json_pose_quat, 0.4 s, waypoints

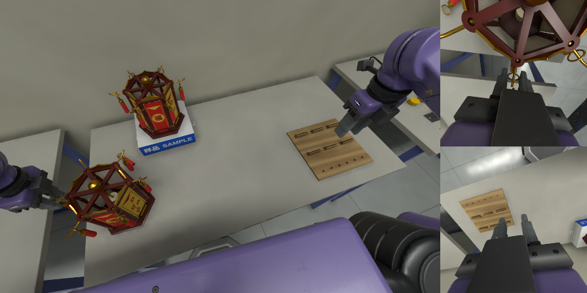R 329 -420 323, 0 0 -100, 0 100 0, 33. L 376 402 189, 0 0 -100, -100 -3 0, 27. Base. Head -14 57. Camera 117 -17 709, 52 -13 -84, -24 -97 0
{"right": {"position": [0.329, -0.420, 0.323], "rotation": [0.001, 0.000, 1.000, -0.001], "gripper": 0.033}, "left": {"position": [0.376, 0.402, 0.189], "rotation": [0.000, -0.717, 0.697, 0.001], "gripper": 0.027}, "base": [0.000, 0.000, 0.000], "head": [-0.240, 1.000]}

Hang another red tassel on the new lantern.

{"right": {"position": [0.330, -0.420, 0.322]}, "left": {"position": [0.376, 0.398, 0.192], "rotation": [0.000, -0.719, 0.695, -0.003], "gripper": 0.023}, "head": [-0.238, 1.000]}
